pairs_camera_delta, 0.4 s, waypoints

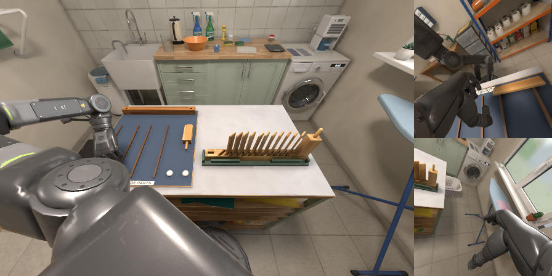R 544 200 108, 1 66 75, 59 -61 53, 96, tips 15 -12 123, 21 106 124, 4 106 125, -13 107 122, -28 104 102. L -378 94 556, -1 70 71, -30 -68 66, 25, tips 16 -19 106, 16 -74 107, 6 -44 75, -10 -40 66, -21 -39 60. Base. Head 36 48. Camera 1412, -1 -66 -75

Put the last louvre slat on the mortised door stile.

R: position x=+0 y=+0 z=+0 thumb thumb_x=+0 thumb_y=+0 thumb_z=+0 | L: position x=-94 y=+53 z=+5 rotation rx=+19.3 ry=+16.5 rz=+11.4 grip=+1 thumb thumb_x=+0 thumb_y=+0 thumb_z=+0 index index_x=+0 index_y=+0 index_z=+0 middle middle_x=+0 middle_y=+1 middle_z=-1 ring ring_x=+0 ring_y=+0 ring_z=+0 little little_x=+0 little_y=-1 little_z=+0 | base forward=+0 left=+0 turn_left=+0.0 | head pan=+0.1 tilt=+0.0
